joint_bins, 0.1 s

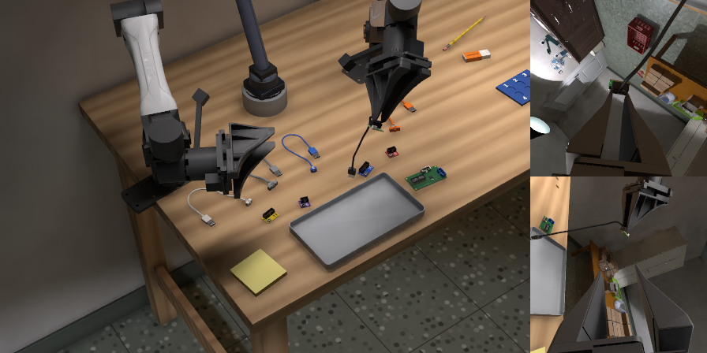R joints -24 -27 154 -31 10 98, 310 -219 242, 57 82 -2, 21 -12 97, 41. L joints 41 11 79 33 86 34, 413 -53 268, 59 -61 -53, 35 79 -51, 16. Camera 1235 -879 1292, -58 40 -71, 61 79 -5

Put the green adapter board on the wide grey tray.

128 128 128 128 128 128 139 127 134 117 137 127 116 41
